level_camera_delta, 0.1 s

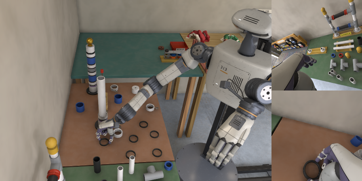R -121 1000 861, -8 97 -23, -95 -1 31, 31, tips 15 14 125, 15 76 126, 6 44 71, -10 40 63, -21 40 57. L 304 599 495, 0 100 0, 73 0 68, 96, tips 15 12 123, 21 -106 124, 4 -106 125, -13 -107 122, -28 -104 102. Camera 1015, 3 61 80, 100 -5 0

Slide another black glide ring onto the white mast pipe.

R499501500500500500485t500504500i500497500m500500500r500500499l500500500 L499500500500500500500
